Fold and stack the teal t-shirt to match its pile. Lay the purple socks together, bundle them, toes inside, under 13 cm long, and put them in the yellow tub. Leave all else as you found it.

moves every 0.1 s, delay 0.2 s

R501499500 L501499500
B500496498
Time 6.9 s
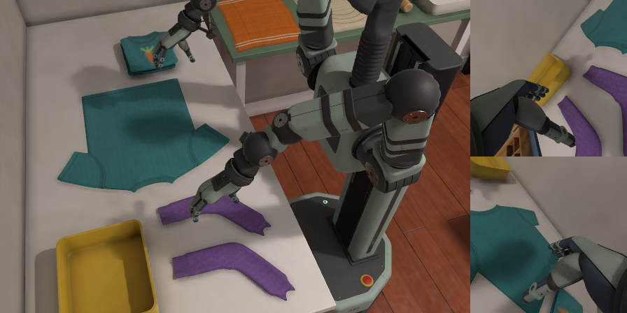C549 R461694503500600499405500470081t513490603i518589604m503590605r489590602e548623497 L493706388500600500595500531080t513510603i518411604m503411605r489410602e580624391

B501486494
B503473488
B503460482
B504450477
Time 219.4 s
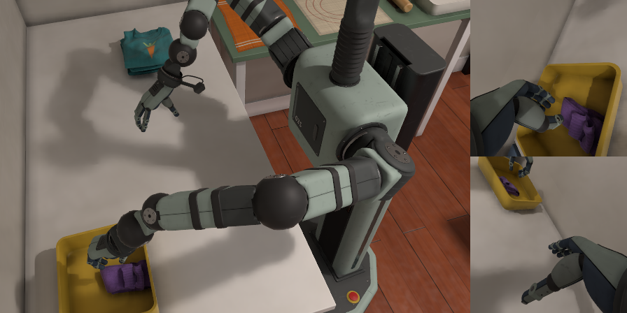C549 R453707457500600500416500446081t513489603i518589604m503590605r489590602e493638532 L436724363503600500598497483024t513479604i518442605m503442605r489442602e524646352

hold
hold
hold
Lt514516500i500488500m500488500r500488500
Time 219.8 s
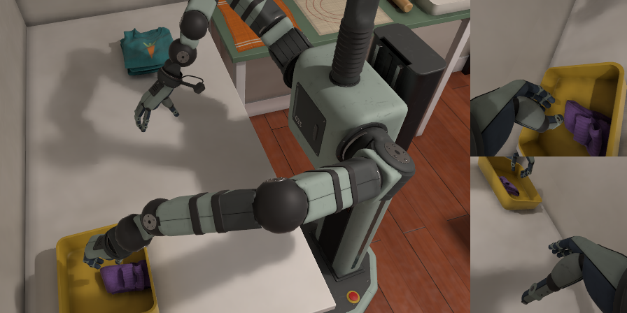C549 R453707457500600500416500446081t513489603i518589604m503590605r489590602e494638532 L434724363500600500598500478024t513479604i518442605m503442605r489442602e524648351

Lt515527500
Lt515524498
Lt516514496
Lt517505495
Lt516502496
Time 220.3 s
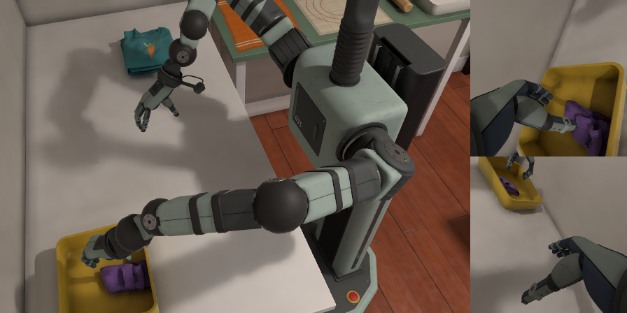C549 R453707457500600500416500446081t513489603i518589604m503590605r489590602e494638532 L434724363500600500598500478058t527502605i518431605m503431605r489431602e524648351

Lt516499495
Lt516498494
Lt517497492
Lt517497490
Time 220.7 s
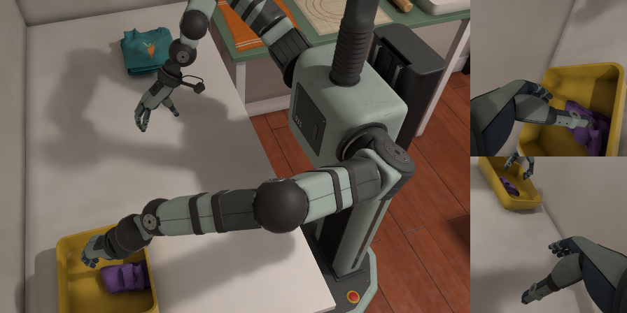C549 R453707457500600500416500446081t513489603i518589604m503590605r489590602e494638532 L434724363500600500598500478064t548507599i518430605m503430605r489430602e524648351

Lt516497490
Lt514496489
Lt513495489
L500499500500498500500t512495489
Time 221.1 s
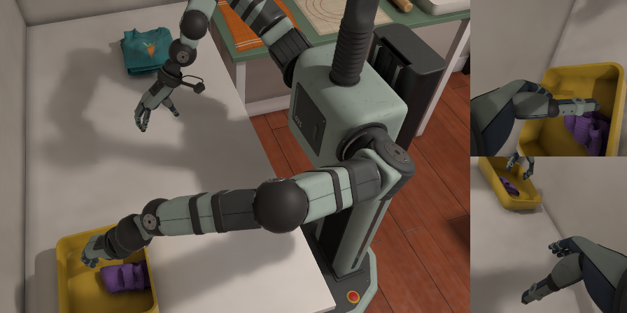C549 R453707457500600500416500446081t513489603i518589604m503590605r489590602e494638532 L434724363500600500598500478060t570503588i518430605m503430605r489430602e524648351

L499500500500496500500t510496490
L497502501500493500500t510495487
L495503502501490500500t510493485
L494503502501488500500t509493485
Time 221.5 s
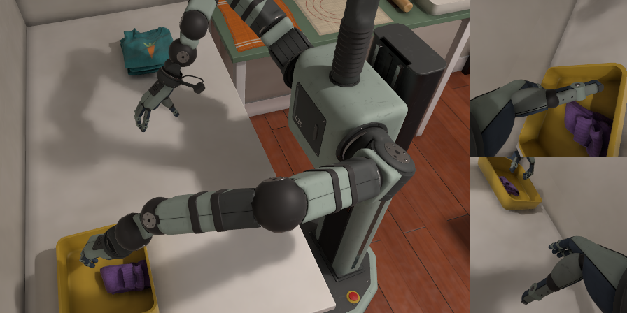C549 R453707457500600500416500446081t513489603i518589604m503590605r489590602e494638532 L434724363500600499598500482053t587497572i518430605m503430605r489430602e523648352

L495504501500487500500t507493485
L496506501500487500500t506493486
L496507502500488500500t505493486
L496508502500489500500t504494487
